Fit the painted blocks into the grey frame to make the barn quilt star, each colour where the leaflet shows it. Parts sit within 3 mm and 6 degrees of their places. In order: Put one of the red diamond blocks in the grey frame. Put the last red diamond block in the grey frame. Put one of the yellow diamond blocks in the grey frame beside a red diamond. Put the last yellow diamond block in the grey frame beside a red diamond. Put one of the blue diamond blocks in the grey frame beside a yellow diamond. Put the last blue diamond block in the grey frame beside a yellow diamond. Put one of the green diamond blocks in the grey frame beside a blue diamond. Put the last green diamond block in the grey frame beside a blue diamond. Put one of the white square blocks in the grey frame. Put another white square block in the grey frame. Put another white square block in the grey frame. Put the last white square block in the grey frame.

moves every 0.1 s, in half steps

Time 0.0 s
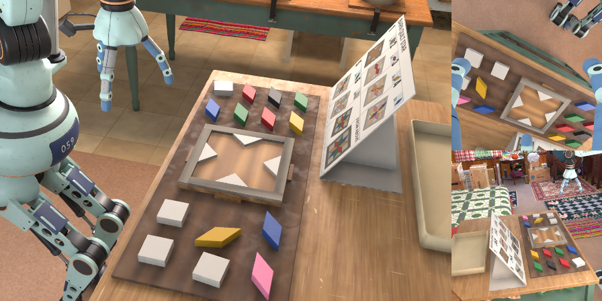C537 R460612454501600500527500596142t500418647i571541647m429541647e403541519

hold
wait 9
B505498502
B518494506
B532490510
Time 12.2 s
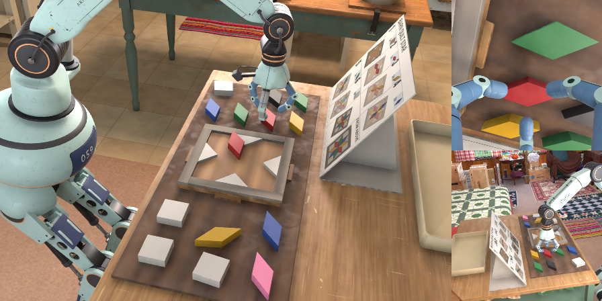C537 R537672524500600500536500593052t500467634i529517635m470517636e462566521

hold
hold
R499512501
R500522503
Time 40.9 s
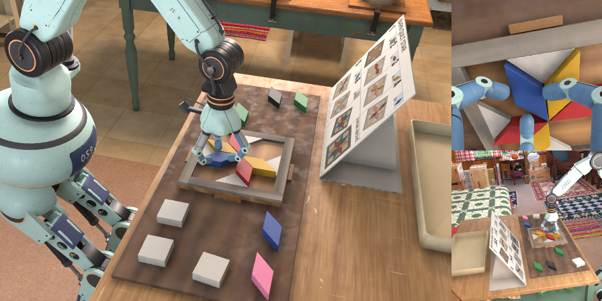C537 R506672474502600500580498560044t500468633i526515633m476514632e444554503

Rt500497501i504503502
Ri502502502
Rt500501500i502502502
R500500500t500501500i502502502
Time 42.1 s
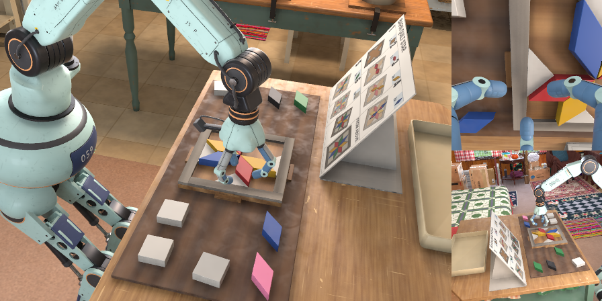C537 R518667450501600501564499577053t500465636i530517635m470517635e451563493

R557500387500468500500
R556504391497468500500
R554510398497468500500
R540518421497474500500
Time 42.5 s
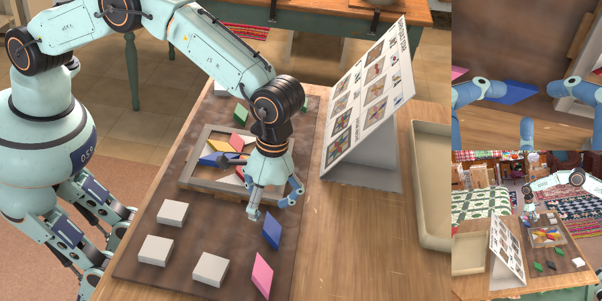C537 R530668428500600501544499590053t500465636i530517635m470517635e461583479

R524528449499478499500
R513526475499486499500
R506514492499494499500
hold
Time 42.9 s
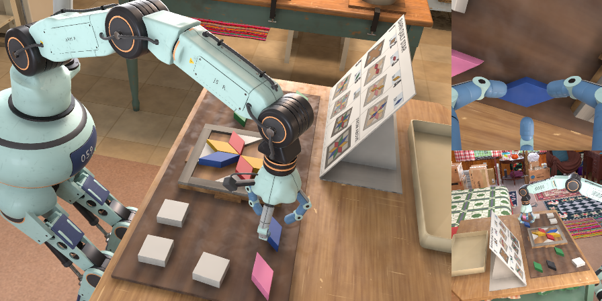C537 R532672423500600500536500593053t500465636i530517635m470517635e464594474

hold
hold
R500510500
R499520499
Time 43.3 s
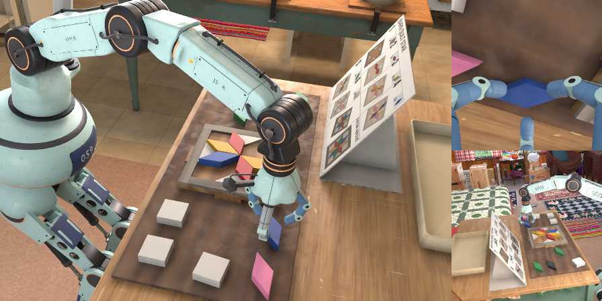C537 R532673423501600500536500593053t500465636i530517635m470517635e464594474

R499522499
R500518500
hold
R500504500
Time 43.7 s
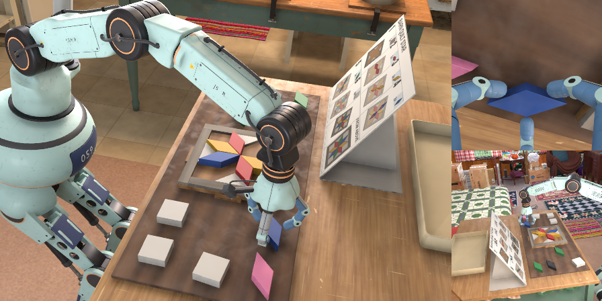C537 R532676423501600500536500593053t500465636i530517635m470517635e464595474

hold
R500500500
Rt500504497i495497497m504497497
Rt500505497
Rm504497498
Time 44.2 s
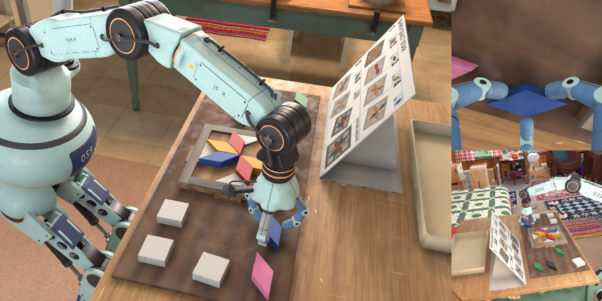C537 R532677423501600500536500593046t500468633i527515633m473516633e464595474

Ri496498499m503498499
Ri495497500m505498500
Rt500501500m505498500
Rt500497501i499500500m501500500
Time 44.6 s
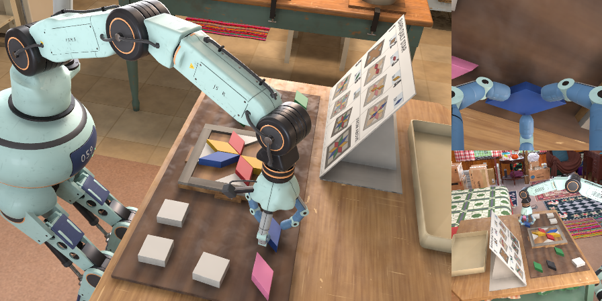C537 R532676423501600500536500593041t500470633i524513633m476514633e464595474

Rt500499500i497499498m503498498
Rt500502499i494497496m506497496
Rt500504498i493497496m507497496
R500498500
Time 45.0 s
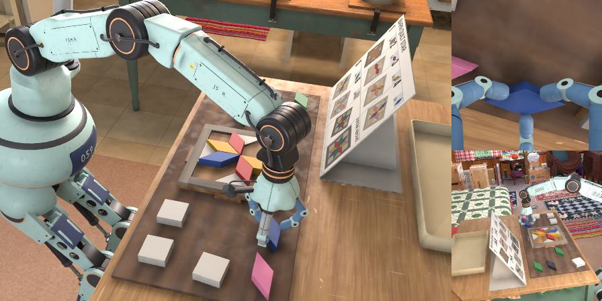C537 R532677423501600500536500593041t500469633i523512632m476513633e464595474

R500484500i494498497
R500468503500502500500
R499454517500512500500
R499448535500526500500m507496496
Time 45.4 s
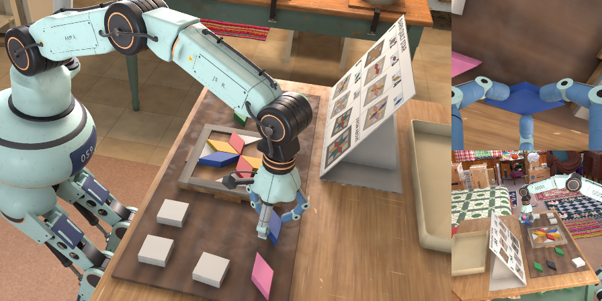C537 R532670424501600500540500592040t500469633i523512632m476514633e463591475

R501460564500540500500
R502478587500552500500
R503490599500562500500
R501496601501570501500
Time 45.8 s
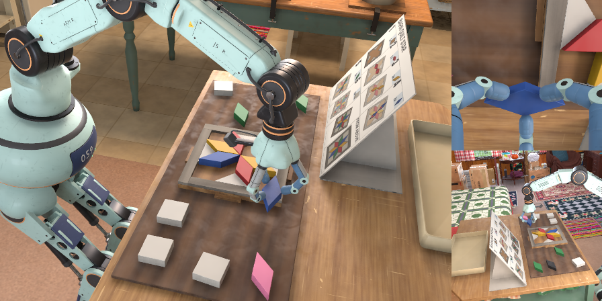C537 R533665439501600499567500575040t500469633i523512632m475513633e461578486

R500500599501574501500
R500500599501576499500
R500498599501576499500i494500498
R500500596503574500500
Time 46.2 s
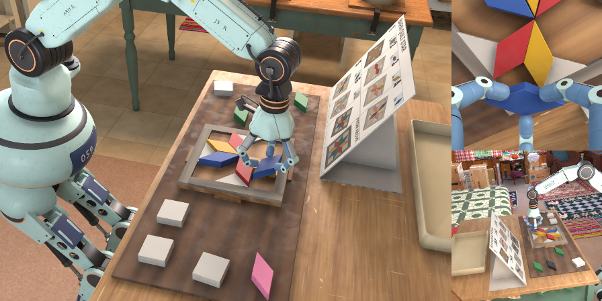C537 R532664463501600499598499521040t500469633i523512632m475513633e459569497

R502504587501570501500
R502506571501562501500
R500512551503552500500
R500516530501540499500
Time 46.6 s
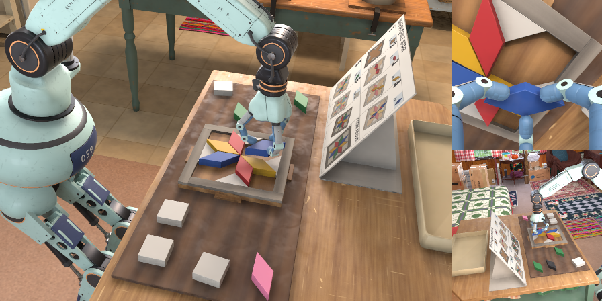C537 R533666478500600500598500478040t500470633i522512632m475513633e458566503

R501510513500522500500
hold
R500500500
hold
R500502500
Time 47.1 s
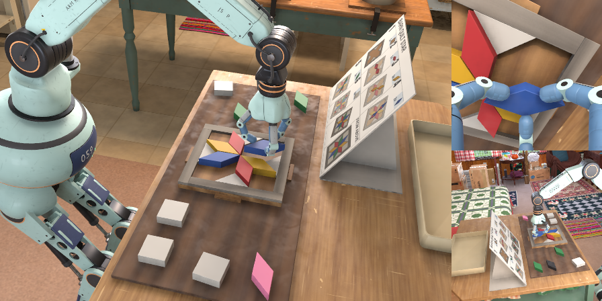C537 R533667481500600500593500465040t500470633i522512632m475513633e458566504

R499508501500496500500
R496514501497490500500
R492514500
R490512501
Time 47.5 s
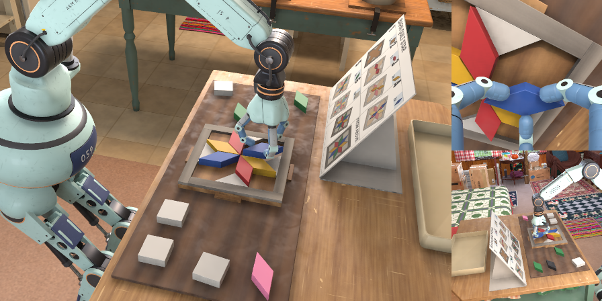C537 R532670481500600499595499469040t500470633i522512632m475513633e458566504

R494508500
R497506500
R500508500
R500510500
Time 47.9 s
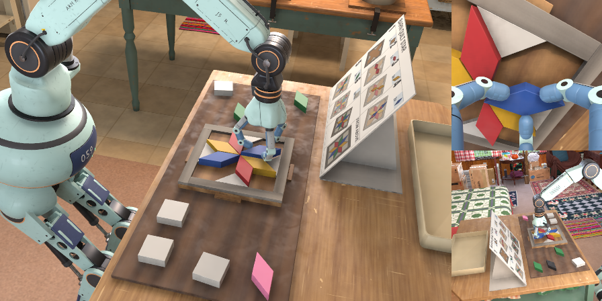C537 R531672481501600499595499469040t500470633i522512632m475513633e459566504

hold
R500502500
Rt500503499i494500498m509497495
hold
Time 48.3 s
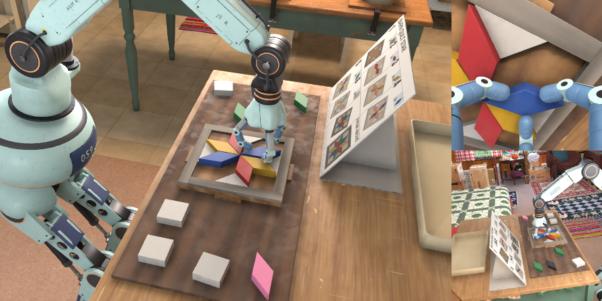C537 R531673481500600499595499469040t500470633i522512632m475514633e459566504

Rt500502500i496500499m507497497
Rt500501500i498500499m502499499
Rt500498501i501500500m499500500
Rt500496504i503502500m497501500
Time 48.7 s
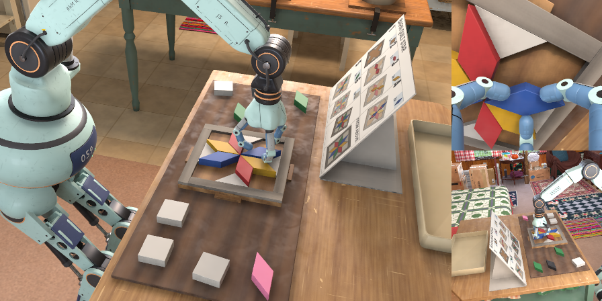C537 R531673481501600499595499469040t500470633i523513632m475514633e459566504

Rt500495506i504502500m496502501
Rt500498502i506504503m495503503
Rt500500499i505503503
hold
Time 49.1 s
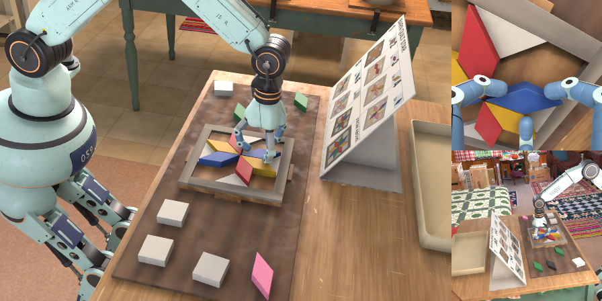C537 R531672481501600499595499469050t500466637i528516634m471516634e459566504

Rt500500498m498502502
R500498500t500500499
R501494501m498502502
R505482509500502500500
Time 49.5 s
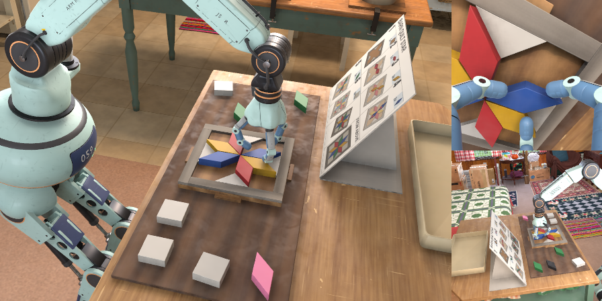C537 R531672481501600499595499469052t500466635i529517635m470517635e459566504

R513470526500506500500
R528474558500512500500m500500499
R543486590500518500500m501500499
R552496606500522500500t500499500
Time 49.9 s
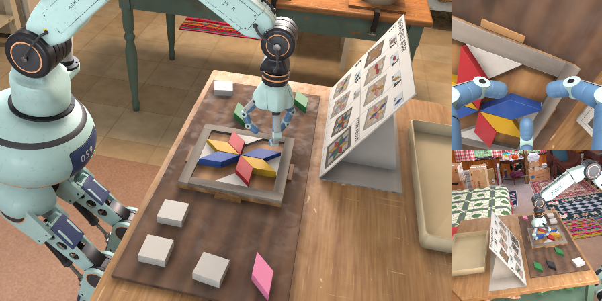C537 R535667490500600499593499462052t500467635i529517635m469517636e460566509

R556500614501526499500t500499501
R556502614501528499500
R554500615503528500500
R556500616503528500500
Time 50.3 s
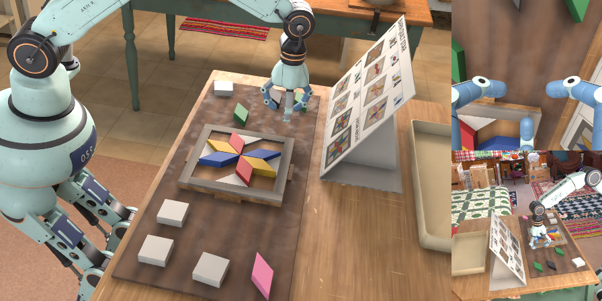C537 R547667516500600499583499444053t500465636i529517635m470518635e468574520

R555502612501528499500
R552506609501526499500
R545512599501524499500
R533522567501520499500
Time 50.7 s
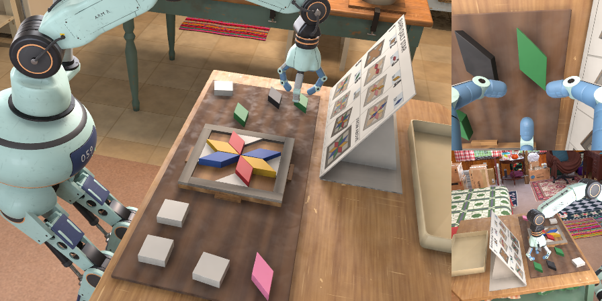C537 R560668543500600500568500427053t500465636i529517635m470518635e476587531

R519528539501514499500
R508520515501508499500
hold
hold
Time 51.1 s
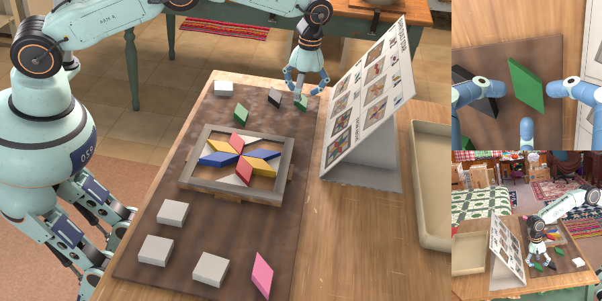C537 R562672548500600500563500422053t500465636i529517635m470518635e478592533

hold
R500510503
R501520504
R500524503
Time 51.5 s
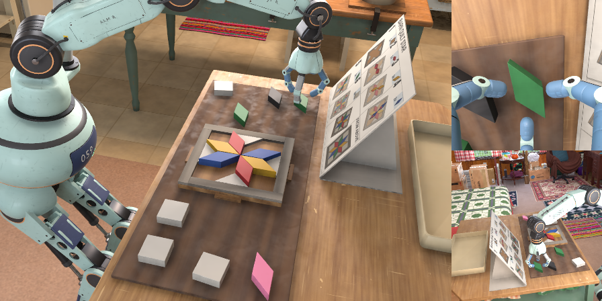C537 R562674548500600500563500422053t500465636i529517635m470518635e479593534

R500520500
R499512499
hold
hold
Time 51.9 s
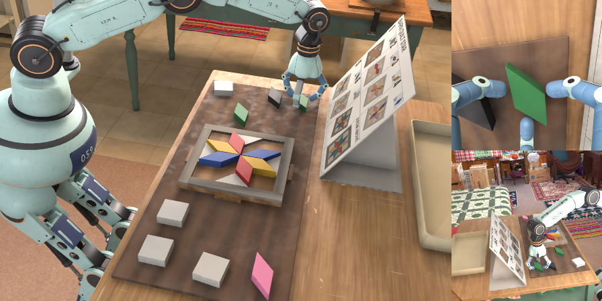C537 R562677548500600500563500422053t500465636i529517635m470518635e479594534

hold
Rt500504497i496498497m505497497
Rt500505497
Rt500505497i496498498
Ri496498499m504498499
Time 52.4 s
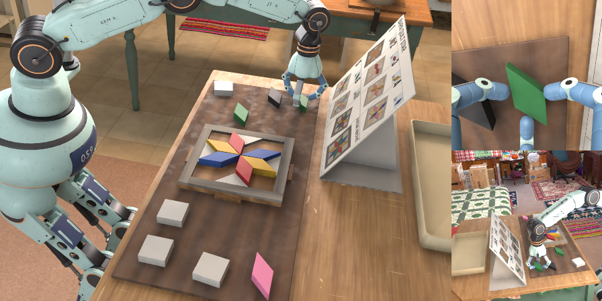C537 R562677548500600500563500422044t500470633i526515633m474515633e479594534

Ri495498500m504497500
Ri496498500m504497500
Rt500497501i499499499m501499499
Rt500501500i496498497m504499497
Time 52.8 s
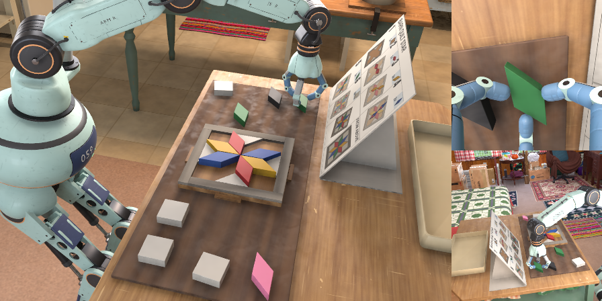C537 R562676548500600500563500422041t500469633i524513633m476513633e479593534

Rt500503499i493497496m507497496
hold
R500496500
R500476500
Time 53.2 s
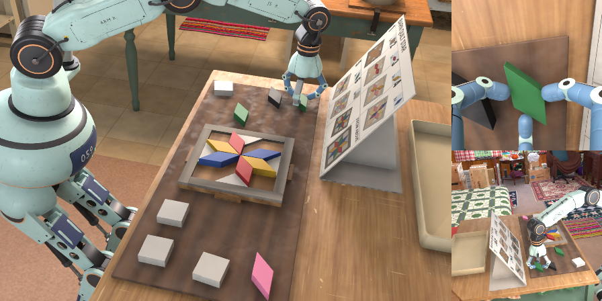C537 R562676548500600500563500422040t500470633i524514632m476512632e479593534

R497456494500502500500i493496497
R479448468500510500500
R457448434500520500500
R443466409500528500500m506499498
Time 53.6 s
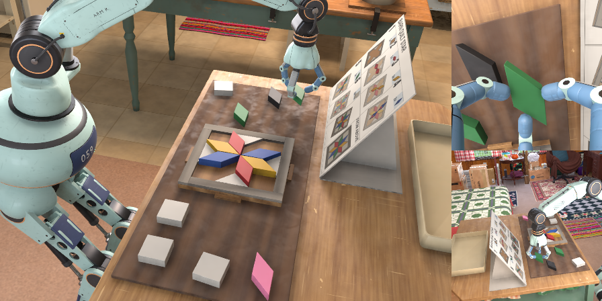C537 R556665538501600500554500416040t500470633i525513633m477512632e474583529

R435488394500536500500
R432498391500540500500m506500498
R431498390499542501500
R432498394500542503500
